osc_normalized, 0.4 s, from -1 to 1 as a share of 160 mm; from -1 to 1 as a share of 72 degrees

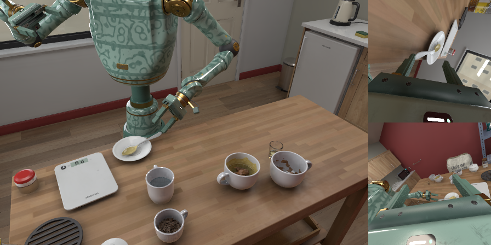R 389 -117 451, 19 98 -7, 92 -21 -34, 110. L 320 251 65, 75 -40 -53, 46 -26 85, 70. Camera 1127 630 697, -78 -27 -57, -33 95 0

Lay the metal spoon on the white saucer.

[0.000, 0.000, 0.000, 0.000, 0.000, 0.000, -1.00, -0.124, 0.064, 0.444, 0.000, 0.000, 0.000, -0.45]
